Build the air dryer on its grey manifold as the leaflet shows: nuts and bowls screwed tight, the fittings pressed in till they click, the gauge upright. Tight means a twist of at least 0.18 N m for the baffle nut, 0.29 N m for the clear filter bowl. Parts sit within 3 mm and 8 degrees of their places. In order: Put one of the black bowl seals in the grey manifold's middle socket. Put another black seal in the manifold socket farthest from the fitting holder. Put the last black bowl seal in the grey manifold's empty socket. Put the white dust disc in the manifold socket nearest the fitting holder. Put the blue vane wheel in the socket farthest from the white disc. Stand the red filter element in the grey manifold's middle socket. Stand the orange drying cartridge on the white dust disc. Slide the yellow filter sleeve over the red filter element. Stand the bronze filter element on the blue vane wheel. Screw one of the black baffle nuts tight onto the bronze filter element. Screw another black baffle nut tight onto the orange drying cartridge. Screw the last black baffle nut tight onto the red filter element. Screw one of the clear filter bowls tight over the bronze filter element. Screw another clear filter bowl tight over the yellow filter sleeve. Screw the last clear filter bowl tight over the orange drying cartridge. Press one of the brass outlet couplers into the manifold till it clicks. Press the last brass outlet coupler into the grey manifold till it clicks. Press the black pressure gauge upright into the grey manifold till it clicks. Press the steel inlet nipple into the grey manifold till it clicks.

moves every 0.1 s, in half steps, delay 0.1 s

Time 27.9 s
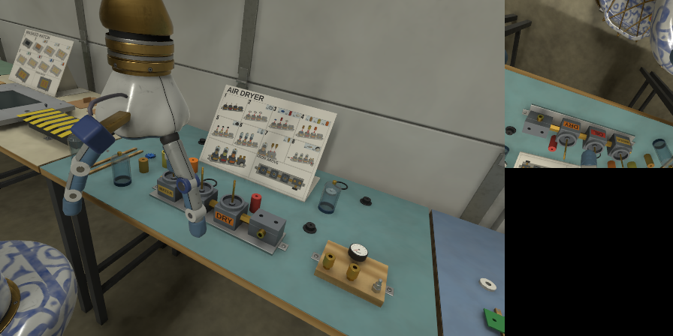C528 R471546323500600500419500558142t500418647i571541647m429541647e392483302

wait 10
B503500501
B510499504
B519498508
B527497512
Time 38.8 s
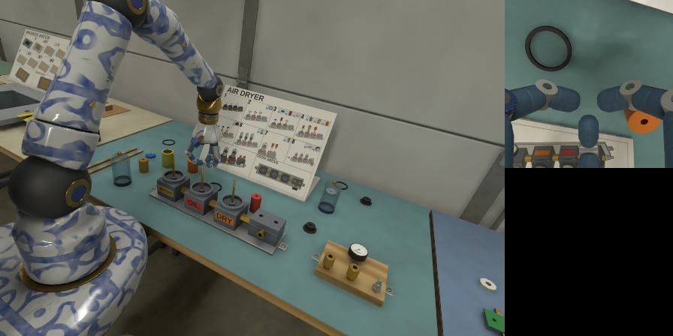C528 R473606451500600500427500569018t500483633i515508633m485508633e436496395

R521544471
R513554483
R506554493
R502546499
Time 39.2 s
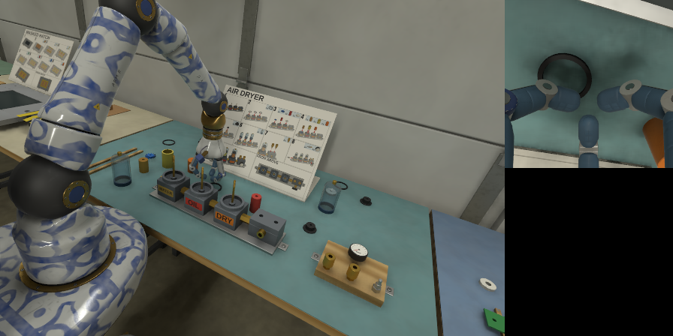C528 R477617446500600500427500569018t500483633i515508633m485508633e440498397

R498526499
hold
hold
Rt500504500i496498500m505498500
hold
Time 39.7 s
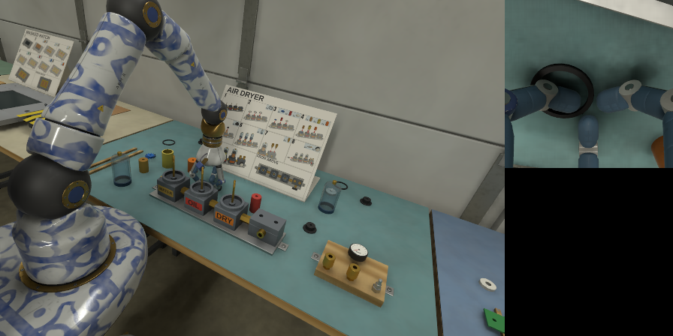C528 R477621446500600500427500569017t500483632i514508632m485508633e442501400

Rt500504500i496498500
Rt500504500i496498500m504498500
Rt500504500i496498500m504498500
Rt500504500m504498500
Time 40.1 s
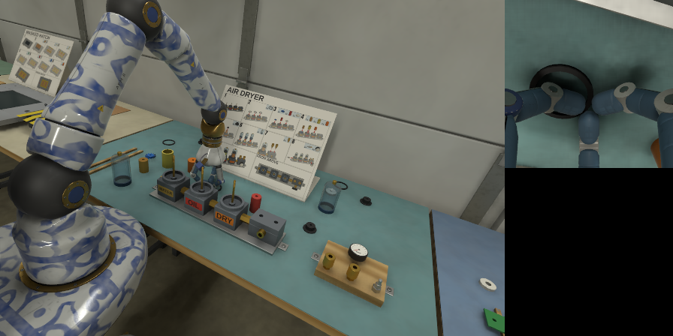C528 R477621446500600500427500569007t500488632i510506632m490506632e442501400

Rt500499500i499500500m501500500
Rt500501498i497498497m503498497
Rt500503497i494496495m506496495
hold
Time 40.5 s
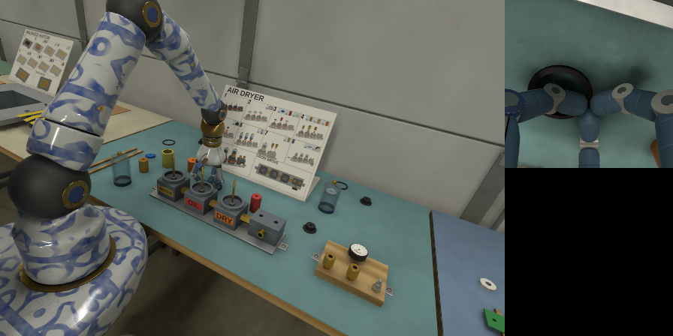C528 R477621446500600500427500569005t500489632i509505632m492505632e442501400

Rt500504498
hold
hold
R501484498
R501464496
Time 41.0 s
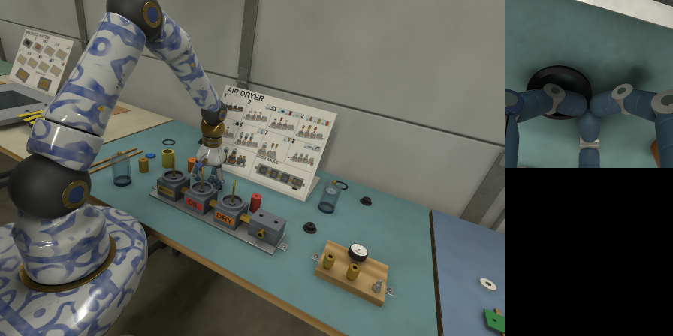C528 R477621446500600500427500569004t500489632i508505632m492505632e442501400

R499444489
R500430479t500503498i497497497m501497498
R499420466m502497498
R498416456t500504498i496497497m502496498
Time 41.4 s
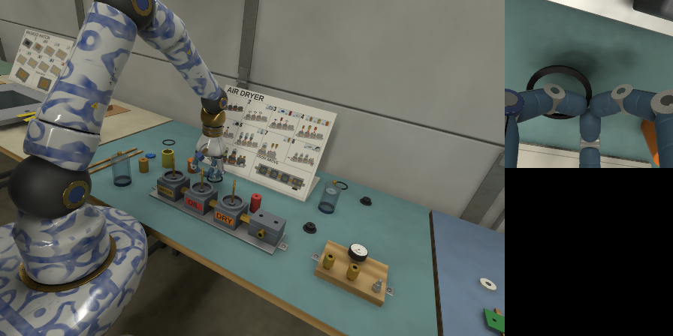C528 R477610443500600501427500569003t500489632i508505632m493505632e439495393

R496418449i495496496m503496497
R496420447
R492426446m503495497
R488438445
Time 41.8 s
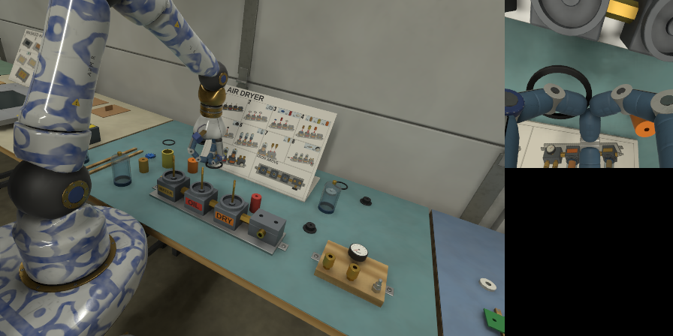C528 R476592433500600501428500569003t500489632i508505632m493505632e434487377

R489456451
R490476462
R494500476
R496518486
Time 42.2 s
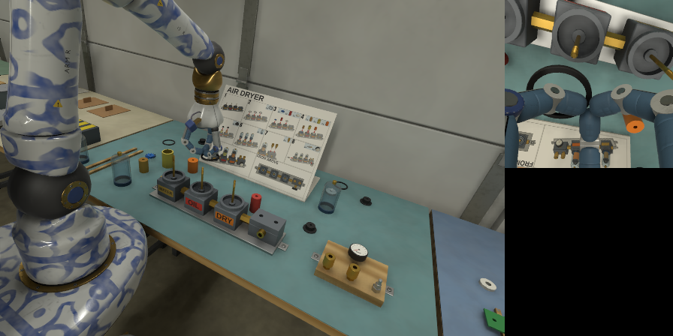C528 R474582422500600501427500569003t500489632i508505632m493505632e429483364

R500516494
R501506498
hold
hold
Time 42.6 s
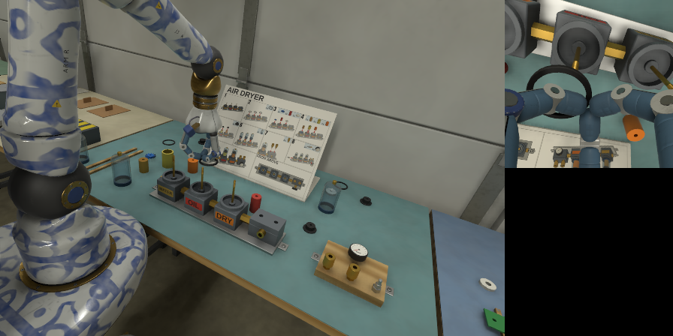C528 R473584420500600500427500569003t500489632i508505632m493505632e429483364

R498506501
R493512502
R495518503
R499522502
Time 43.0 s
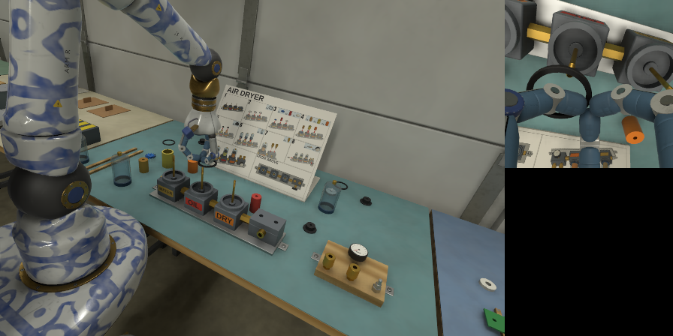C528 R472586421500600500427500569003t500489632i508505632m493505632e429483364

R500530500
R500540500t500505497i496496496m502495497
R498544501
R495542503
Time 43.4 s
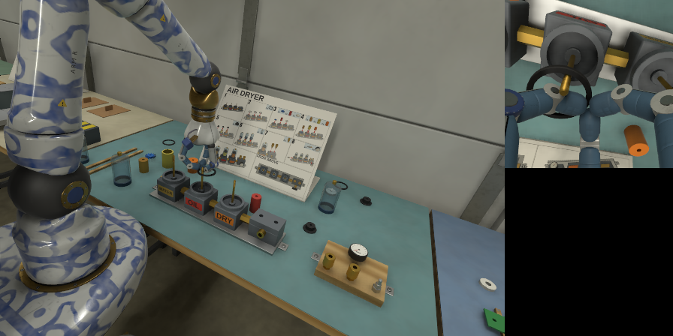C528 R472594421500600500427500569003t500489632i508505632m493505632e431484368

R493538504
R493534504
R495520503
R498506499
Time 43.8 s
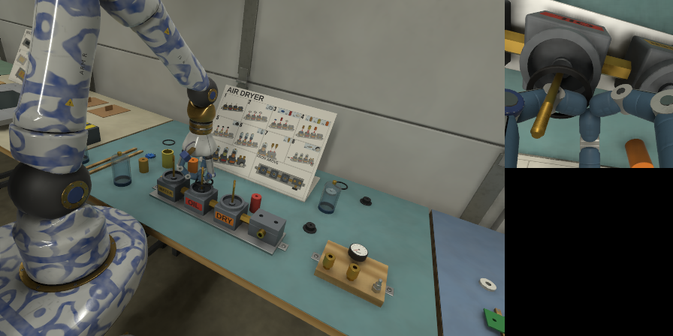C528 R471602422500600500427500569003t500489632i508505632m493505632e433486373

hold
hold
Rt500504497i497497497m501496498
Rt500501499i499499499m500499499
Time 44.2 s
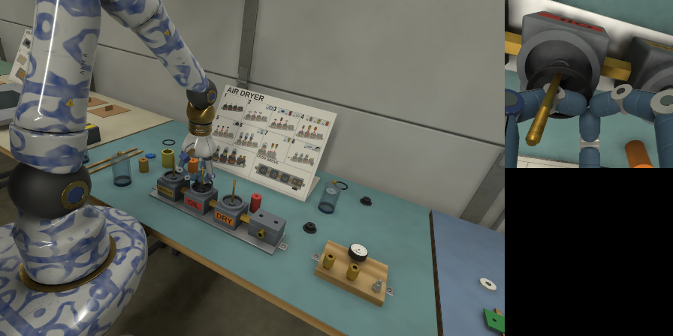C528 R471602422500600500427500569003t500489632i508505632m493505632e433486374

Rt500499500i501500500m499500500
Rt500498500i501501500m499501500
Rt500497500i502501500m498501500
Rt500497500i503502500m497502500
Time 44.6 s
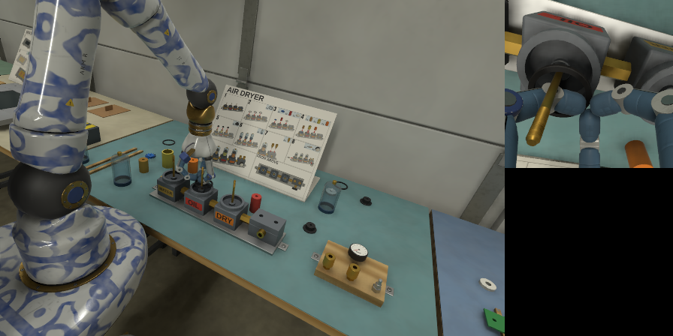C528 R471602422500600500427500569005t500488632i509505632m492505632e433486374

Rt500496500i505503500m494503500
Rm495502501
hold
Ri502501501m498501501
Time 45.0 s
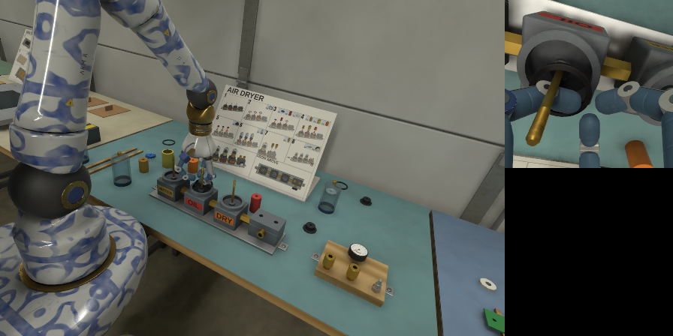C528 R471602422500600500427500569015t500484632i513508632m487508632e433486374

hold
Rt500500501
R500498500
R500492500
R502486501
R510486507
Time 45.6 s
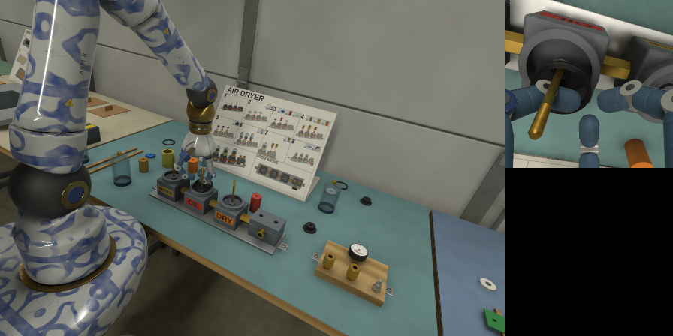C528 R471601422500600500427500569017t500483633i514509633m486509633e433486373

R518490516
R524498519
R526504520
R522512517e508510529
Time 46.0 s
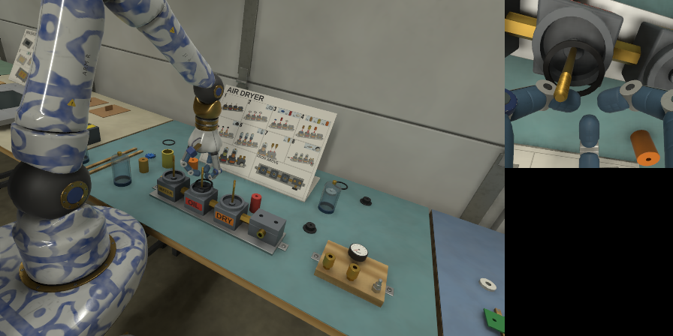C528 R475600425500600500427500569017t500483633i514509633m486509633e434486375

R516518511
R506512500
R499504489
R496500484
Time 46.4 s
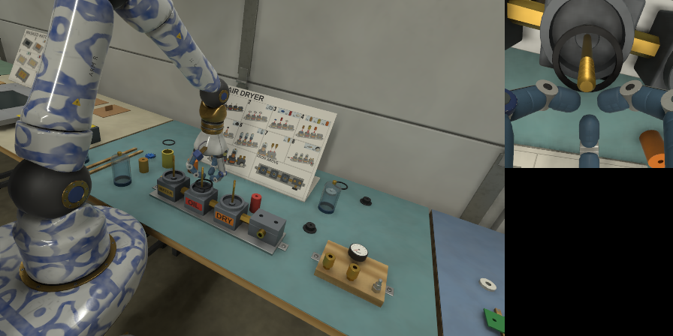C528 R478603426500600500427500569017t500483633i514509633m486509633e436488380

R498498485
R498498485
R496500484
R497500487
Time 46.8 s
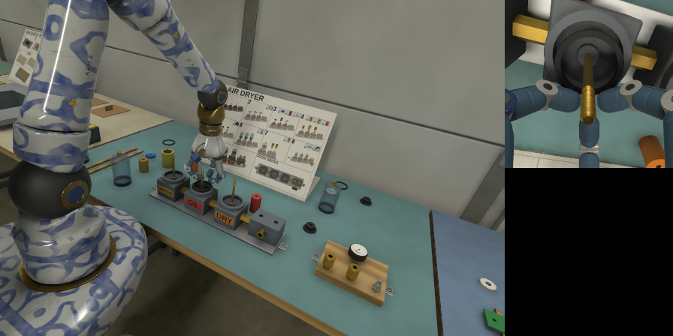C528 R477602423500600500427500569017t500483633i514509633m486509633e435487377

R497500489
R498500493
hold
hold
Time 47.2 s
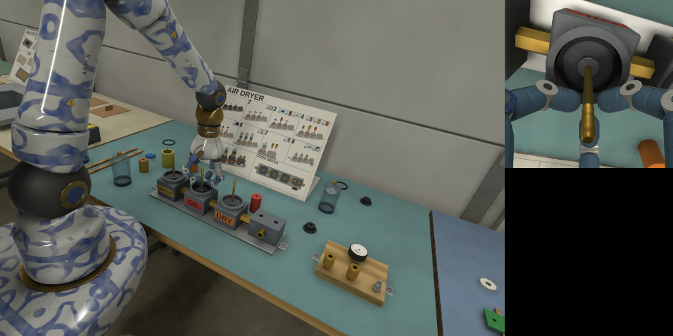C528 R476603421500600500427500569017t500483633i514509633m486509633e434487376

R501480504
R502458509
R502442507
R503432505
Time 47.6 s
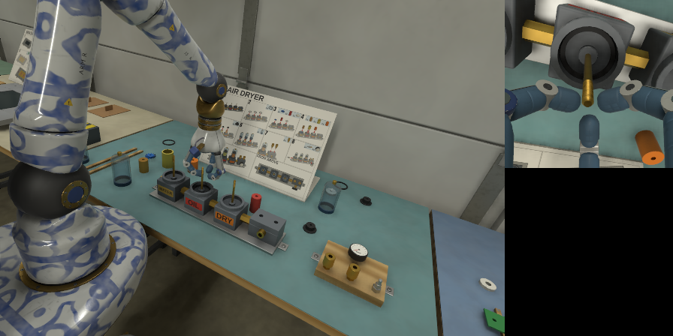C528 R477596422500600500427500569017t500483633i514509633m486509633e433486374

R501434504
R497444510
R487460523500492500500
R477476537500482500500
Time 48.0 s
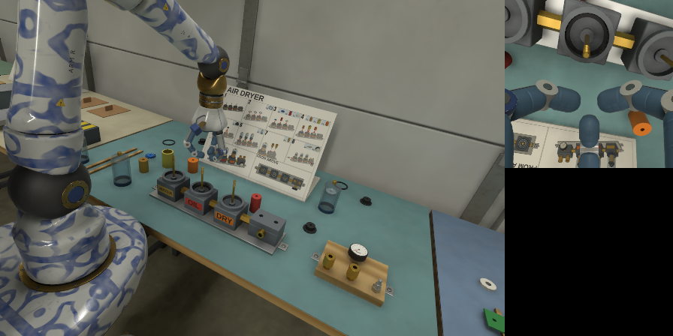C528 R476583424500600501427500568017t500483633i514509633m486509633e430484367

R469490552498474501500
R463500564500468500500
R457508573500466500500
R451512580500464500500
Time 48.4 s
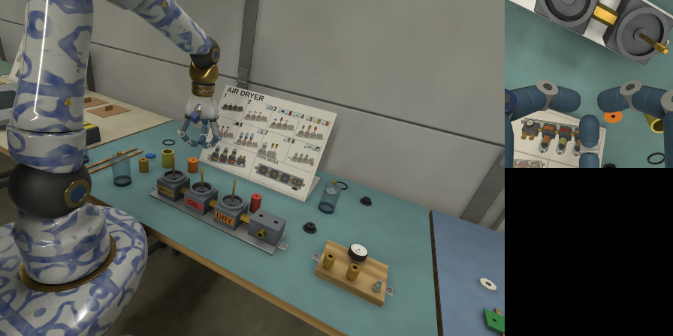C528 R469581436500600500414500551017t500483633i514509633m486509633e430485372

R447516587502464501500
R446518589502464501500
R447520587502464501500
R447520587502464501500
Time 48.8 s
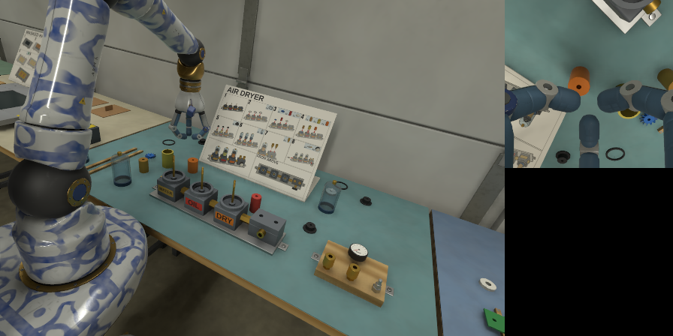C528 R457585455500600499403501525017t500483633i514509633m486509633e430489384

R447520587502464501500
R447520587502464501500
R447522587502464501500e488546565
R447522587502464501500
